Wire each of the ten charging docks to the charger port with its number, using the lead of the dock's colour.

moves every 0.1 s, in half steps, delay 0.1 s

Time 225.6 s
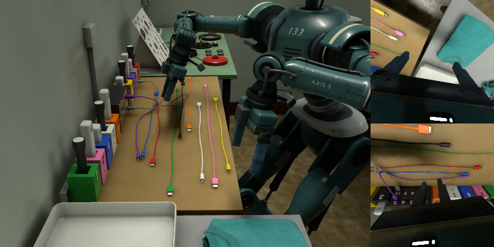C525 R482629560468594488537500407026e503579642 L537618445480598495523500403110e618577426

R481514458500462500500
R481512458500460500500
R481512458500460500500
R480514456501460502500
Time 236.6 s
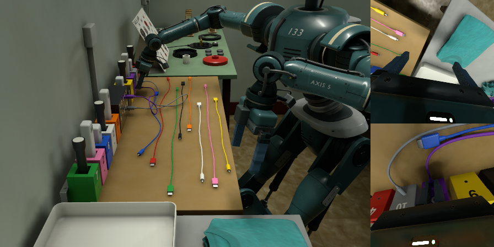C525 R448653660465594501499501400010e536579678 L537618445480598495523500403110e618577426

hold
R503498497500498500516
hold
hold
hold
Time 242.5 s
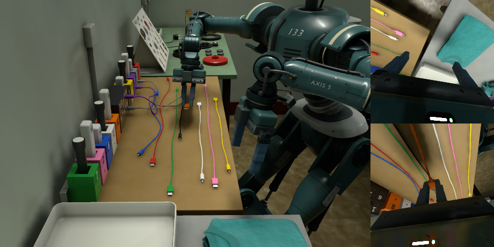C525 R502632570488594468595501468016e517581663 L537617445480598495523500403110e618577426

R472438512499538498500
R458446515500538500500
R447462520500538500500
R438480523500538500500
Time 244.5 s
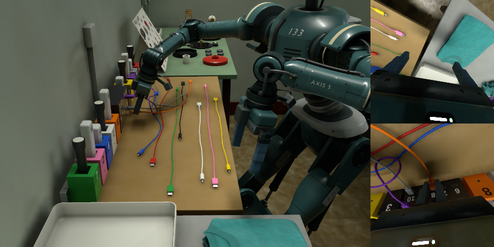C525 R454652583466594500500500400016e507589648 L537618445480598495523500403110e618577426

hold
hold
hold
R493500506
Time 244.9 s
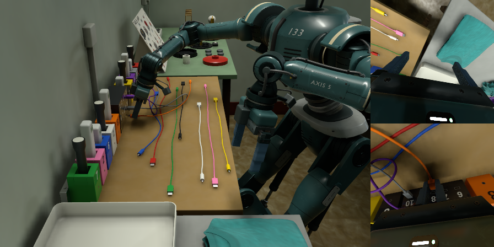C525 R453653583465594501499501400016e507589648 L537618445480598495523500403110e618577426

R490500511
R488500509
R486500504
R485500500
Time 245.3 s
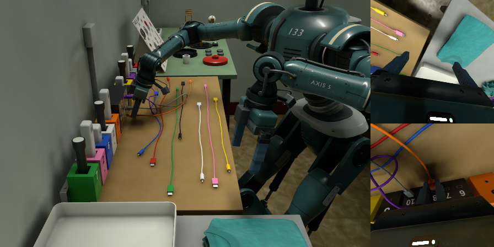C525 R451653584466594501500501400016e507589648 L537617445480598495523500403110e618577426

R485500500
R485500500
R484500500
R484500500
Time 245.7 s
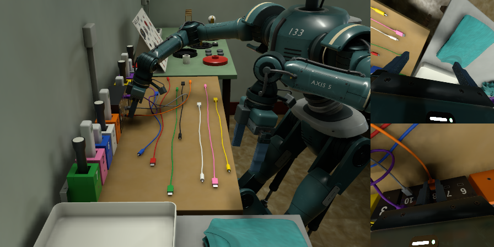C525 R449653584467594501500501400016e506590647 L537617446480598495523500403110e618577426

hold
hold
R479500499e497492497
R473500499
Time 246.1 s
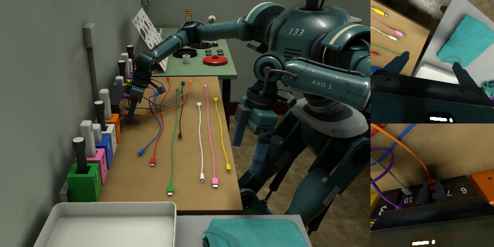C525 R449653584467594501500501400016e506589646 L537617446480598495523500403110e618577426

R473500499
hold
hold
R487500499
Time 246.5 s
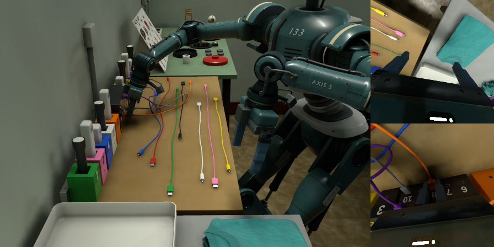C525 R448653584468595501500501400016e506589646 L537617446480598495523500403110e618577426

R496500499
R500500500
R502500499
hold
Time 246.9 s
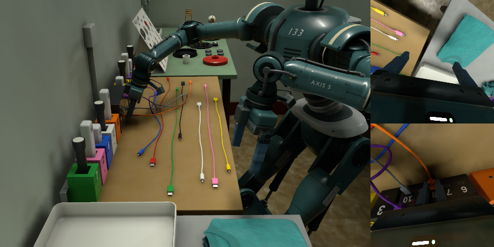C525 R448653584466594501500501400016e506589647 L537618445480598495523500403110e618577426

hold
R502500499500500500510
hold
hold
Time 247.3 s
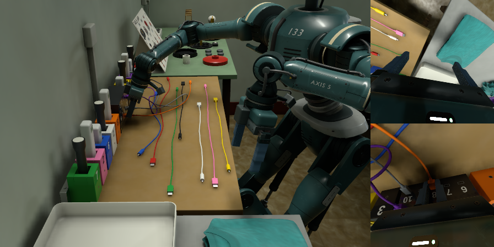C525 R448653584465594501500501400025e506589647 L537618445480598495523500403110e618577426

hold
R506486500
R516460500
R529434501500502500500
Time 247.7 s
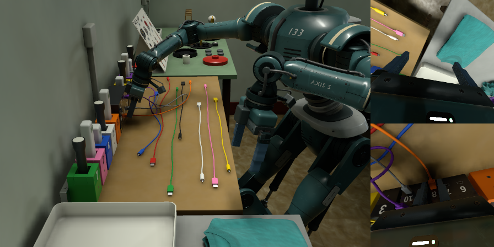C525 R450649584465594501499501400026e507587648 L537618445480598495523500403110e618577426

R539418500500506500500
R546414511499516498500
R551420528499528498500
R551440553500536500500
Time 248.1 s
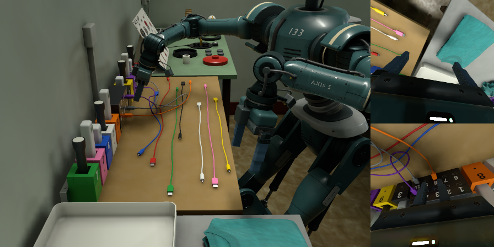C525 R460630588466594505485500401026e509582653 L537618445480598495523500403110e618577426

R551468575500540500500e537480552
R547490593499540498500
R543500600499540498500
R539506601499540498500
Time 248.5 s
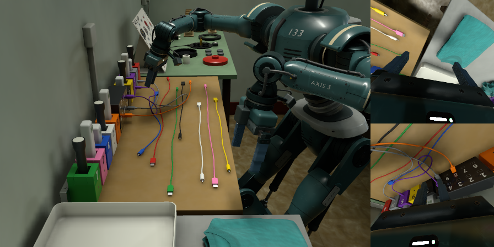C525 R469628605468594513461500408026e519579665 L537618445480598495523500403110e618578426

R538508604500540500500
R537506602500540500500
R537506602500540500500
R537508602501540498500
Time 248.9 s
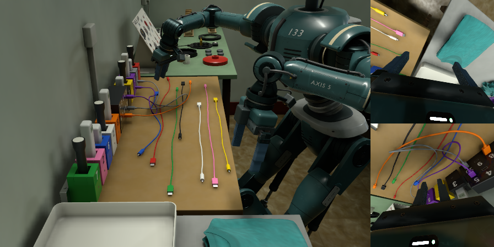C525 R478629629474594523433500426026e533578677 L537618445480598495523500403110e618578426

R537508602501540498500
R537508600500540500500
R537508600500540500500
R537510600500540500500
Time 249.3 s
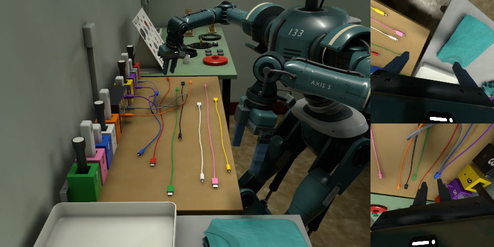C525 R485630648481594529416500445026e549575684 L537618445480598495523500403110e618578426

R535512602500540500500
R535514600500538500500
R536518598500538500500e554494509
R536522598500540500500e552500507
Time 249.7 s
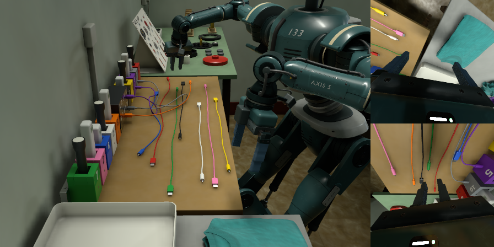C525 R492633669490594533404500471026e563573687 L537617445480598495523500403110e618577426

R536526596500540500500
R534532590499540498500
R532536583500540500500
R526536568502534499500
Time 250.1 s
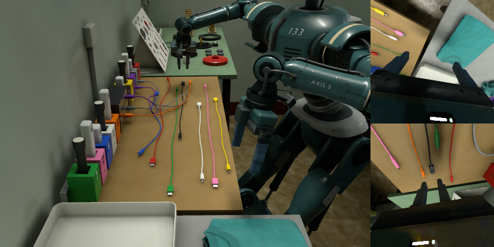C525 R500640688500594534400500501026e570572688 L537618445480598495523500403110e619577426

R519534549502526499500
R512524528500516500500
R505510511500508500500
hold
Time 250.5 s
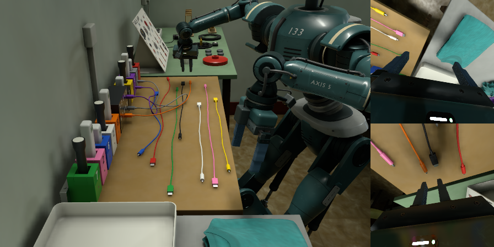C525 R503645695505594534401500515026e571571688 L537618445480598495523500403110e618577426

hold
R500500500
R502510493500496500494
R510528483500488500500
R515544477500484500500
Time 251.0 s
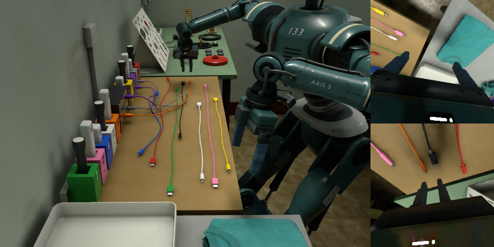C525 R503647694504594534401500511020e571571688 L537618445480598495523500403110e618577426

R515552477500482500500
R510552483500486500500
R505542488500492500500
R503526495
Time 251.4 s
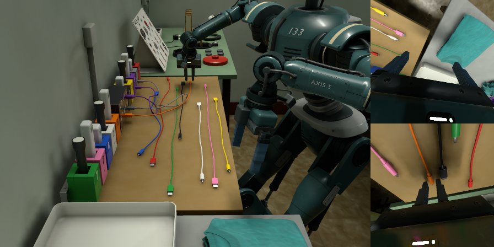C525 R506657690501594534400500502020e569571687 L537618445480598495523500403110e618577426

hold
R500506500e504508501
hold
hold
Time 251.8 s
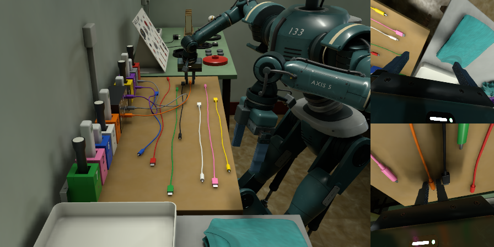C525 R506658690501594535400500501020e570572688 L537618445480598495523500403110e618578426

hold
R500506500498500501480
hold
R498506501
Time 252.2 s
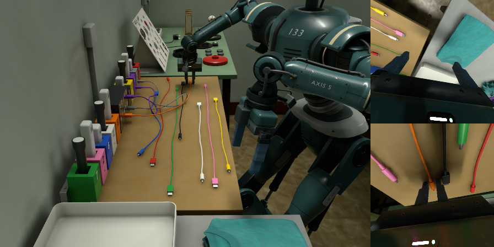C525 R506658690501594534400501501011e570572688 L537618445480598495523500403110e618577426

hold
R496492501
R496468499
R498434494500498500500
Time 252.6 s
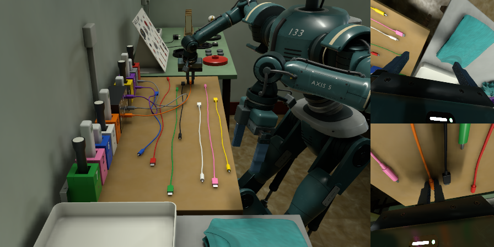C525 R506656690501594534400500501011e571571688 L537618446480598495523500403110e618578426

R499408488500492500500
R496396478500484500500
R493396465502476499500e520498499
R489402449502472499500e508502500
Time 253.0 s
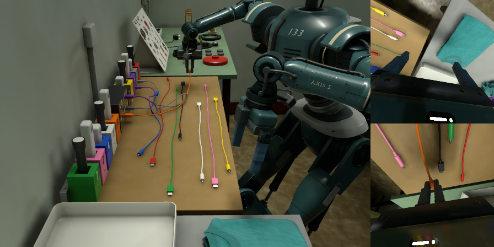C525 R505638686498594534400500493011e577570687 L537617445480598495523500403110e618577426

R485412436500472500500e490508501
R483428422499472498500
R480442408500472500500
R477456398500472500500
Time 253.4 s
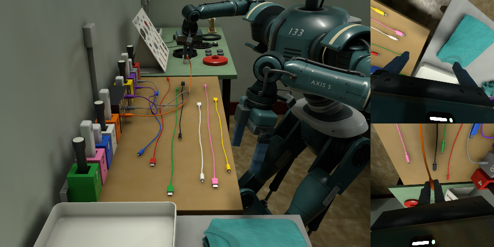C525 R502621672491594533404500472011e572571688 L537617445480598495523500403110e618577426

R476466395500472500500
R474476393499472498500
R473484391500472500500
R473488389500472500500
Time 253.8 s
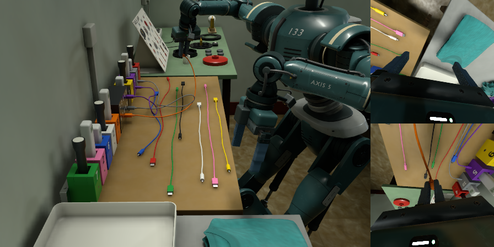C525 R497614649484594531412501453011e554573685 L537618445480598495523500403110e618577426

R473490389500472500500
R471494390500472500500
R471498390498472501500
R471500390498472501500
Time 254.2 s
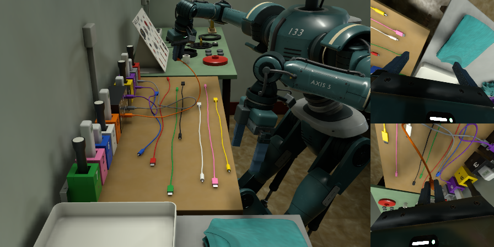C525 R490612623478594526425500434011e532577676 L537618445480598495523500403110e618577426

R471500392500472500500e409508431
R471504390500472500500e416502425
R469506390500472500500e426490424
R467512391500470500500e436480424 Le499498498
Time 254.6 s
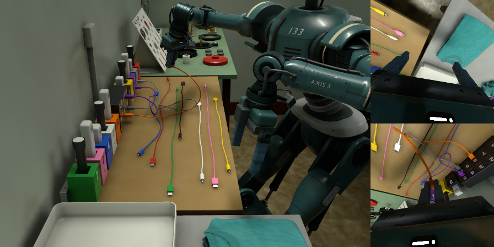C525 R485613603474594522437501422011e514577660 L537618445480598495523500403110e618577426

R466514393498470501500e447482423
R464520396498472501500e450500422
R460526397498472501500e456510421
R457536402498472501500e465510422
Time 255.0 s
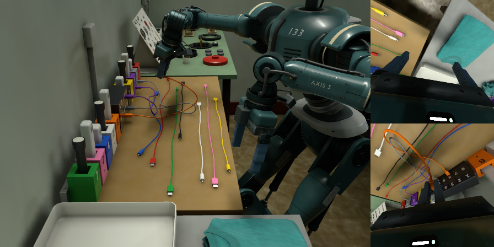C525 R477616580470594516455501411011e503576643 L537617445480598495523500403110e618577426

R455546406501472502500
R453554415501472502500
R450566422498472501500
R447574431498470501500
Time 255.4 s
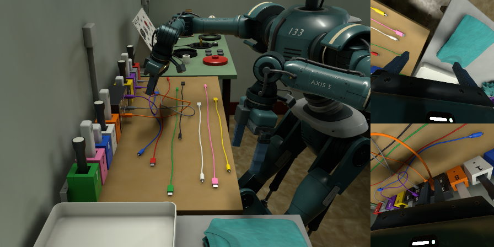C525 R468626561467594510474501403011e498580628 L537618445480598495523500403110e618577426

R447580442498470501500
R450582453498474501500
R456580466498478501500
R464570481501484502500
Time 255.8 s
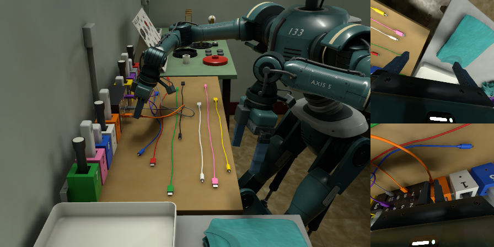C525 R458643549466594503494501400011e497588619 L537618445480598495523500403110e618577426

R475554492501490502500
R485534500
R492516502
hold
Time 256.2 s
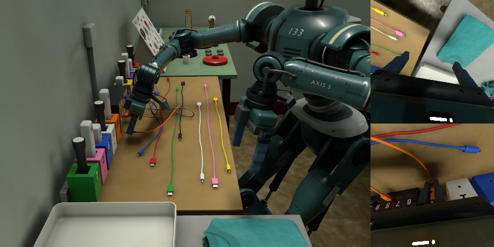C525 R453653547465594501500501400011e498592617 L537618445480598495523500403110e618577426

hold
hold
R497500511
R492500519
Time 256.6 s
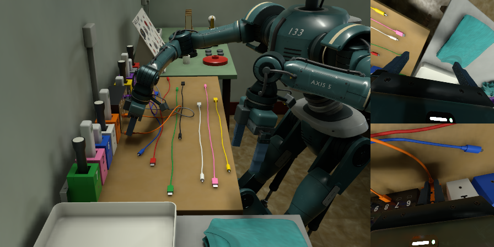C525 R453653548465594501500501400011e498592617 L537618445480598495523500403110e618577426

R490500515
R487500506
R486500502
R485500500
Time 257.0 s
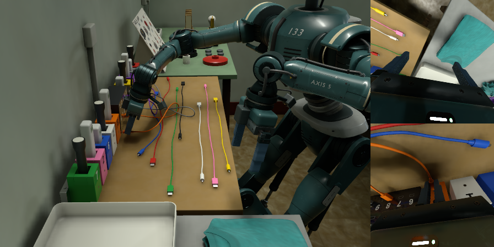C525 R450653550466594501500501400011e498592618 L537618445480598495523500403110e618577426

R485500500
R484498500
R484498500
hold
